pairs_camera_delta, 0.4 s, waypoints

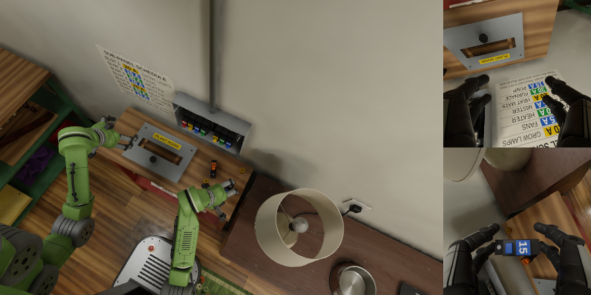R 19 181 964, 45 8 89, -73 61 31, 54, tips 18 -36 147, 18 35 146, -18 43 147, -18 -43 147. L -378 -60 936, 12 -18 98, -79 -62 -2, 91, tips 18 53 146, 18 -53 147, -18 -53 147, -18 54 147. Base. Camera 1972, 4 -39 -92

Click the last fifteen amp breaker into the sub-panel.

R: position x=-17 y=-18 z=-8 rotation rx=+15.6 ry=-2.7 rz=+12.0 grip=+1 thumb thumb_x=+0 thumb_y=+0 thumb_z=+0 index index_x=+0 index_y=+0 index_z=+0 middle middle_x=+0 middle_y=-43 middle_z=-13 ring ring_x=+0 ring_y=+44 ring_z=-13 | L: position x=+0 y=+0 z=+0 grip=+1 thumb thumb_x=+0 thumb_y=+0 thumb_z=+0 index index_x=+0 index_y=+0 index_z=+0 middle middle_x=+0 middle_y=+1 middle_z=+0 ring ring_x=+0 ring_y=-1 ring_z=+0 | base forward=+0 left=+0 turn_left=+0.0
